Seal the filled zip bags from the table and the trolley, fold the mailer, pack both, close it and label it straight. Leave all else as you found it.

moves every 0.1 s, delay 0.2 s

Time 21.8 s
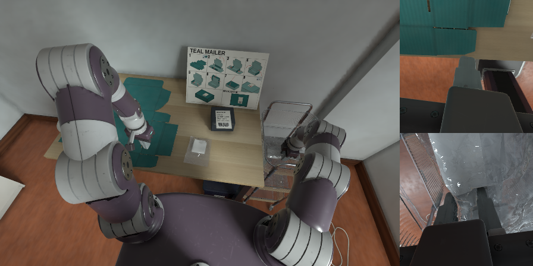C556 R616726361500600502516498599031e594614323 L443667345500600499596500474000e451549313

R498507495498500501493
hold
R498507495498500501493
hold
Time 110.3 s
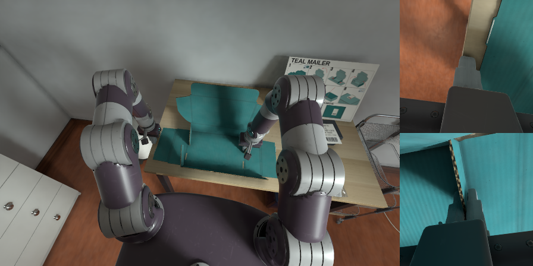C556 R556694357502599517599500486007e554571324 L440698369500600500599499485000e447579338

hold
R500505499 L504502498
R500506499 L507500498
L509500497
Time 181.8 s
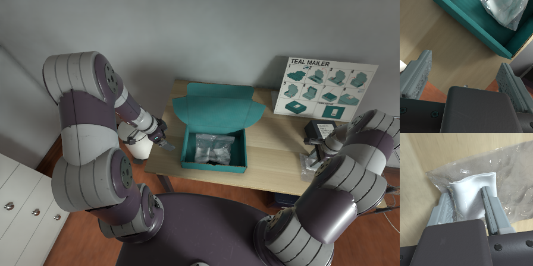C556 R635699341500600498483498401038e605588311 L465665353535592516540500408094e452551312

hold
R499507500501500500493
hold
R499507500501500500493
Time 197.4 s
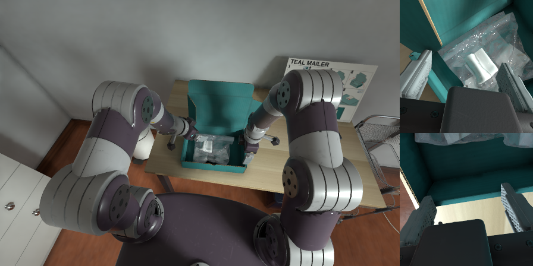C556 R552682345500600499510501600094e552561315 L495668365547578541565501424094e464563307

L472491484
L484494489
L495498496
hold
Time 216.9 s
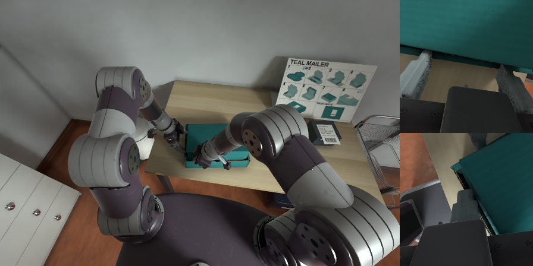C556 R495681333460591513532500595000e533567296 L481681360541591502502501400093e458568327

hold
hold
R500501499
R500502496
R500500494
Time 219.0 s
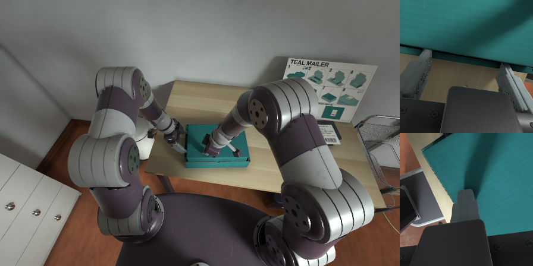C556 R507678340470595510533501595000e535561305 L481681359541591502502501400093e458568326

R500509500 L500507498
R500506500 L501496497
L501483496
R501493499 L500481497
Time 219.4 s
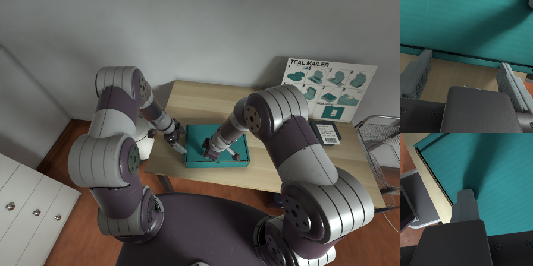C556 R507682340471595510533500594000e534564305 L481681359541591501502501400094e458567326

R501486499
R500488499
hold
hold
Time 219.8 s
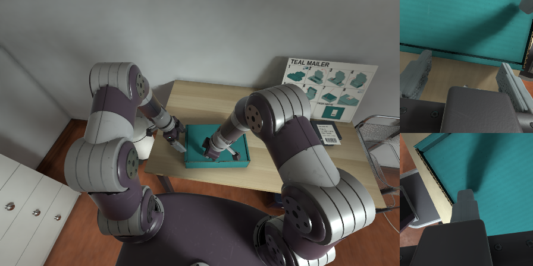C556 R507678340471595510533500594000e535561304 L481676358540592501502500400094e459563323

hold
hold
hold
L501499499
R501499498 L501499498
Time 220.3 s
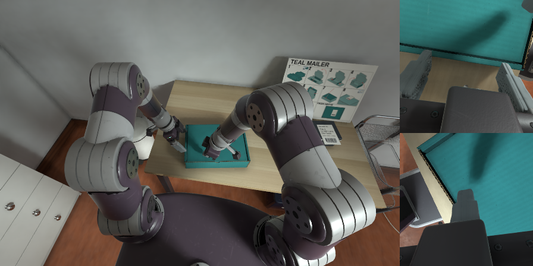C556 R507678340471595510533500594000e535561304 L481676358540592501502500400094e459563323

hold
L500499499
hold
hold
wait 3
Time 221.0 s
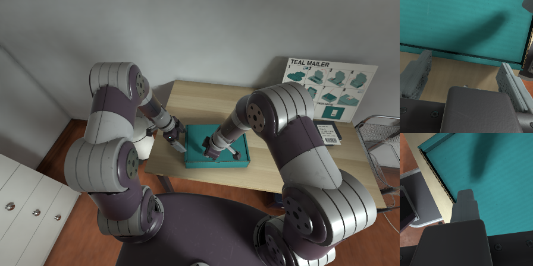C556 R507678339471595510533500594000e535561303 L481676358540592501502500400094e459563323

R504490500499498498536 L501493501500499500460
R511482501499495496500 L500487504500498500460
R523484502501492493500 L492482506500495501460
R533490503502489491500 L484479506500491503460
R537493504503487490500 L481477507500489505460
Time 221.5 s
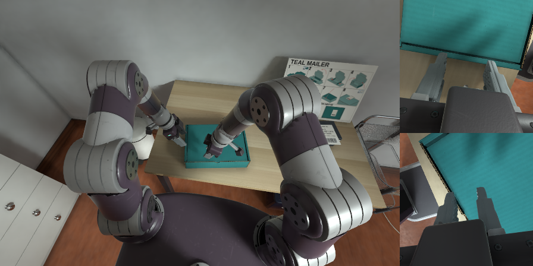C557 R512673340475597508526499597036e537555303 L480672359540592502506500400043e458560321

R538493504504487489500 L483479507500489505485
R539493504504487489500 L489487504499493503500
R539493504503487489500
R539493505503487489500 L500499500
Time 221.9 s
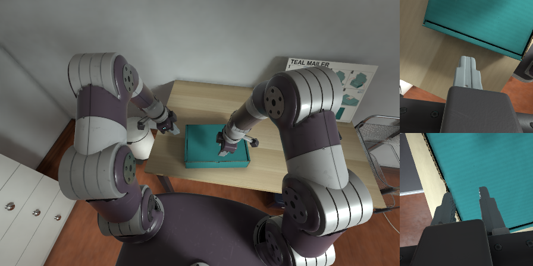C556 R528670342488599509506491599036e542551303 L473663362534594507520500402000e456554317

R539493505504489490500
R540495505505498493500
R540496505507508497500
R541496505508512499500
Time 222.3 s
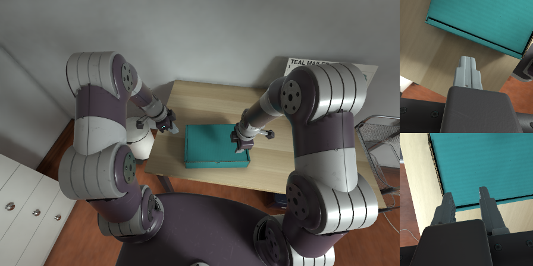C557 R544667345498599514492486599036e548549302 L473663362534594507520500402000e456554317

R540496505509513500500
R536497506512511499500
R534498506515509496500
R533498506517508495500
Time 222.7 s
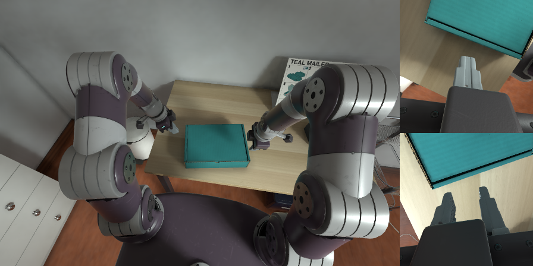C556 R560666347502596527509473596036e556548300 L473663362534594507520500402000e456554317

R533499505517508495500
R531499505517508495500
R530498505517508495500
R530497505517508495500
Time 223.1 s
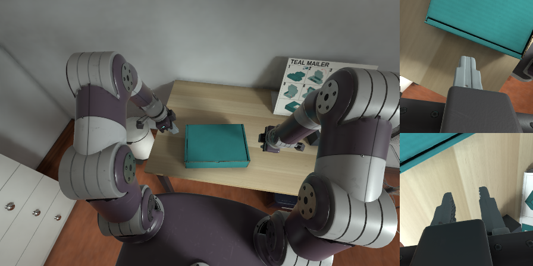C556 R573666350512586549517450585036e561550299 L473663362534594507520500402000e456554317

R529497505517508496500
R529497505517508496500
R531497503516507496500
R539500497513502497500
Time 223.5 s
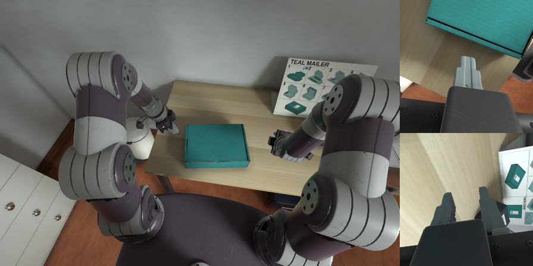C556 R585665353523571566522430568036e568556301 L473663362534594507520500402000e456554317

R547503491510497497500
R551504488508494498500
R551504487507493498500
R551504487507493498500
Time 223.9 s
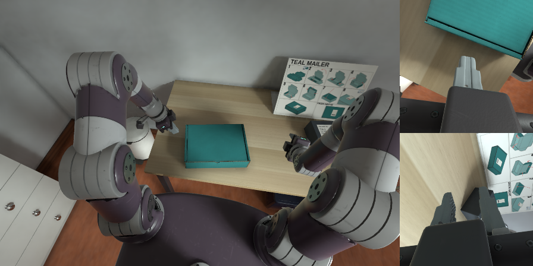C556 R604667351523559577518420556036e585563298 L473663362534594507520500402000e456554317

R550504487507493498500
R549504487507492498500
R549504487507492498500
R549504487507493498500
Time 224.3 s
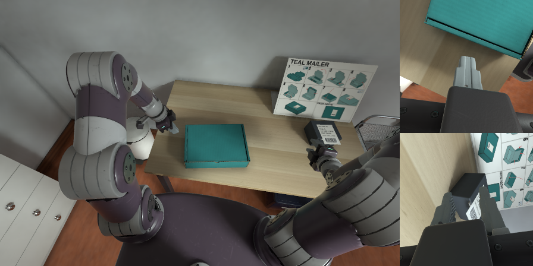C556 R626669346514550585510413549036e605572288 L473663362534594507520500402000e456554317

R549504487507493498500
R549503487506493498500
R545503488506494498500
R528502492504496499500
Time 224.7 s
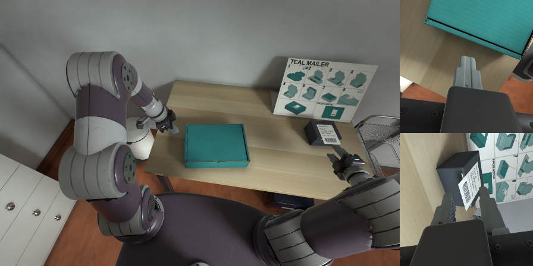C556 R648671341505541591503409541036e618584278 L472663362534594507520500402000e456554317

Re511502498
hold
Re505495503 Le500500499
hold
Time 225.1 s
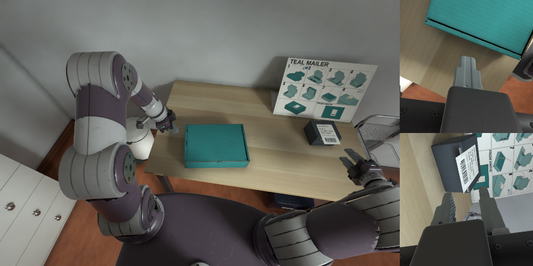C556 R655672339502537593501407537036e622589276 L472663362533594507520500402000e456554317

hold
hold
hold
hold
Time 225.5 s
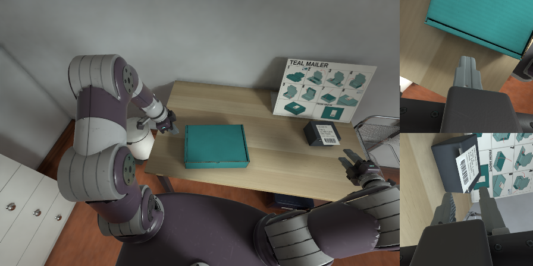C556 R655673339502537593501407537036e624589276 L472664362533594507520500402000e456555317

R498498500 L498500499
R498497500 L497500499
hold
hold
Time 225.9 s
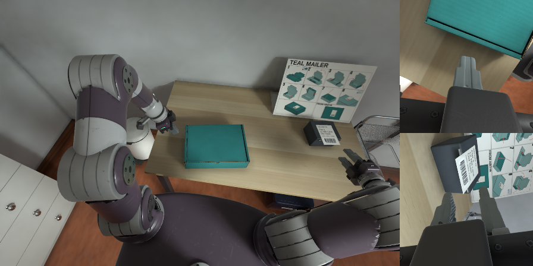C556 R655673339502537593501407537036e623589276 L472665362533594507520500402000e455555317

hold
R500512513507500500500
R501523526514500500500
R502522531516500499500
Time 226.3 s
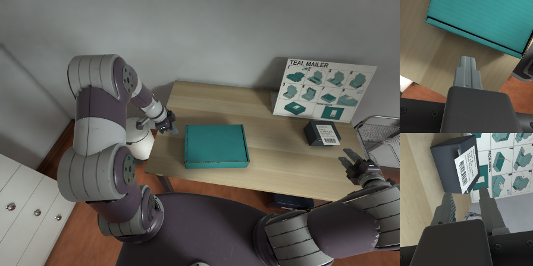C556 R655675342502534594501406534036e625593278 L472665362534594507520500402000e456555317

R501513531515500499500
R499505527510501500500
R498500522
R499499513
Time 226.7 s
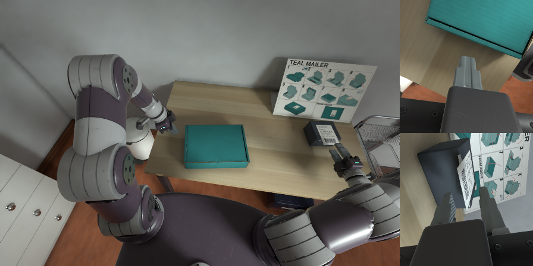C556 R655682355502515599501401515036e624612285 L472665362533594507520500402000e455555317

hold
hold
hold
R499498500
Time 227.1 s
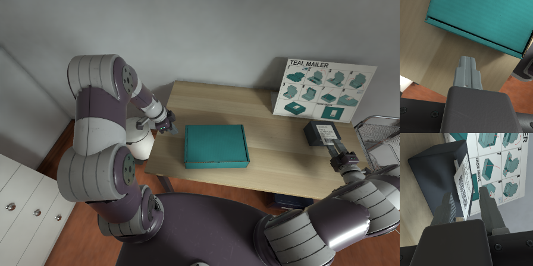C556 R655682358502514599501401514036e623613287 L472665362533594507520500402000e455555317

hold
hold
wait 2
R500499500500500499464
hold
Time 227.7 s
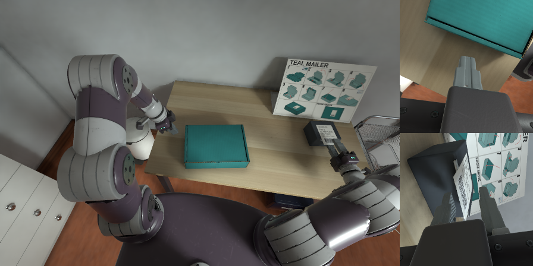C556 R655682358502514599501401514036e623613287 L472665362533594507520500402000e455555317

hold
hold
R499498499
hold
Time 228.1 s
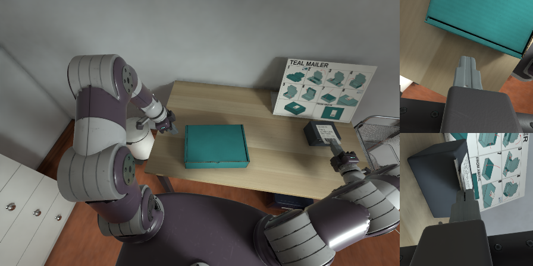C556 R656682359503514599500401514000e623613287 L472665362533594507520500402000e455555317

hold
hold
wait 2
R499499498
hold
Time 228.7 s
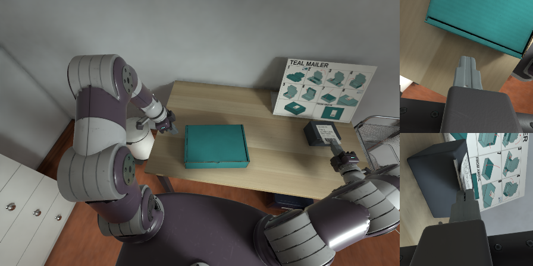C556 R656682359503514599501401514000e623613287 L472665362533594507520500402000e455555317

hold
hold
R499496494 L501499500
R498492489498499500500 L503499501501501500500
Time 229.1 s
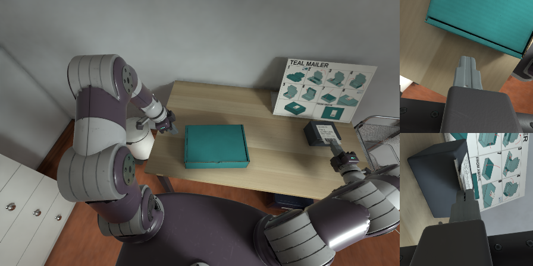C557 R656682358503514599501401514000e623613287 L472665362533594507520500402000e455555316

R498488484495499500500 L503499501
R499483480493500500500 L503499501500501501500
R499476473491500500500 L505499502
R498470469490499500500 L506498503500502501500
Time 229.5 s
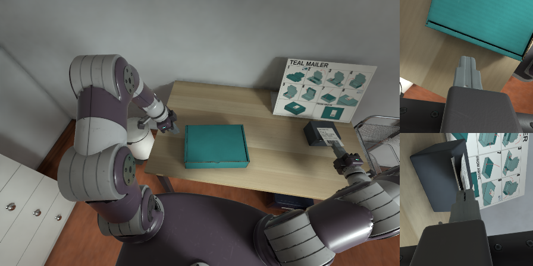C556 R655677352503520598501402520000e624604283 L474665363533594507519500402000e456555317

R498469476492499500500 L507498503500503501500
R498472485494500500500 L507498503500502501500
R498473490495499500500 L506499502
R495475492495499500500 L504499501500501500500
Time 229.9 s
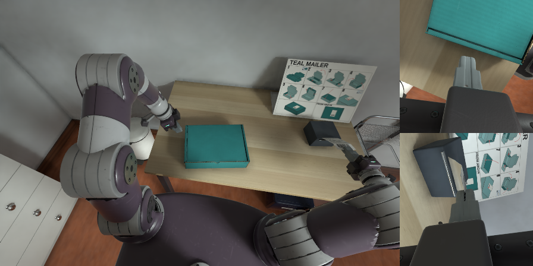C556 R655665342503532595501405532000e622586277 L477664365531595505516500401000e459556318

R478483499 L503499501
R459491508498499500500 L503499501500501500500
R450496512 L503499501500501501500
R448497512499498500500 L503499501
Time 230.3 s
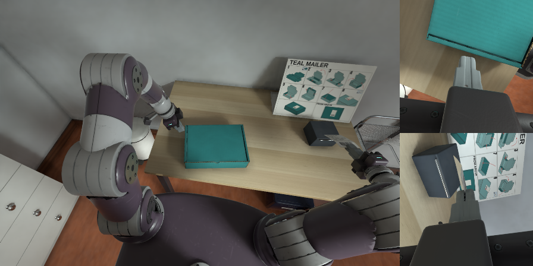C556 R646659342503537593501407537000e616575278 L479664366531595505515500401000e460556319

R449497511 L503499501500501500500
R449497511 L503499501500501500500
R448497512499499500500 L505499501500501501500
R448497512 L507498502500502501500
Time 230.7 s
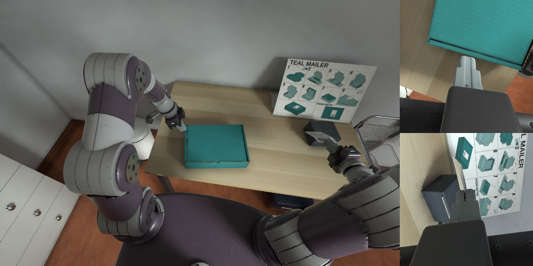C556 R625658347502538592500407538000e607569284 L481664366530595504513500401000e461556319

R449497511499498501500 L506498502
R449497511 L504499502501501500500
R449497511499499500500 L503499501501501501500
R449498511499499500500 L503499501500501501500
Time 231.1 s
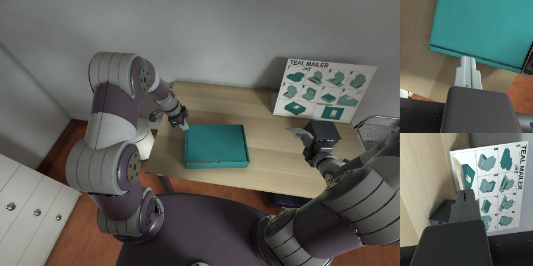C556 R603657352500540592500408540000e596565293 L484664367529596504511500401000e463556320

R449497511 L503499501
R449497511499499500500 L504499501500501500500
R449497512 L504498501
R449498510499499501500 L504498501500501500500
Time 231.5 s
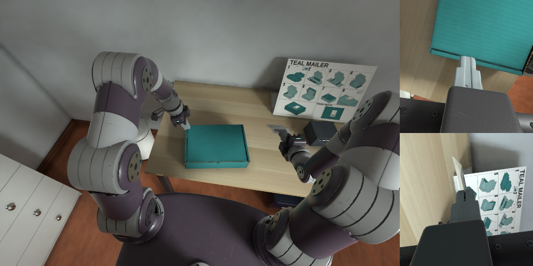C556 R581656357500542591499409542000e580563302 L486663368528596503510500400000e464557320

R449499505498499501500 L506499501500502501500
R450500499496499500500 L507499502500502501500
R450501496495499500500 L506498502
R449502496495499500500 L505498501500501501500
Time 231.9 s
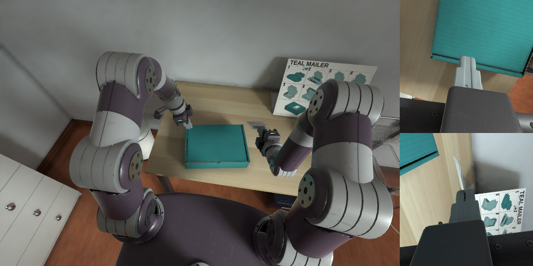C557 R559656360499545589499411545000e560561307 L488663369527596502508500400000e466557321

R449502496495499501500 L504499500
R451503496494500501500 L504499501500501500500
R454505494495500500500 L506498502500501500500
R457507492497499500500 L508498502500502501500
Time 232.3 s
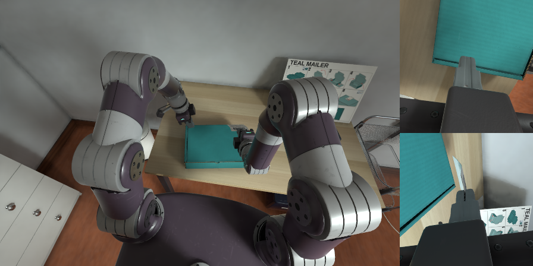C556 R538658358499552585499415552000e539558304 L490663370526597502506500400000e468557322

R460508491498499501500 L509499502500502501500
R463509491498500501500 L508499503500502501500
R477505494
R492501497499499500500 L502499499
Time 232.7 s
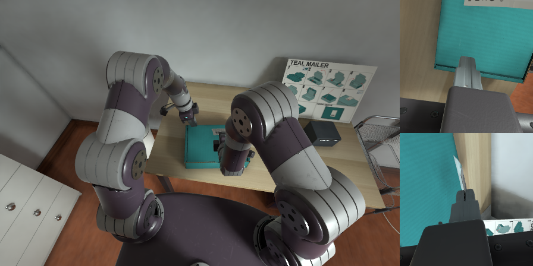C556 R520661355499555583500417555000e524560301 L494663371525597501503500400000e470558323

hold
L501499499
hold
hold
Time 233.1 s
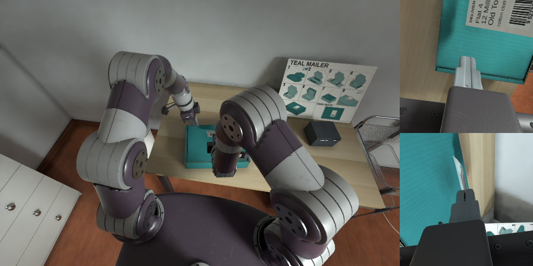C556 R518662354499556583499417556000e523560300 L494663372525597501503500400000e470558323

L501499499
R501499500
hold
L501499499
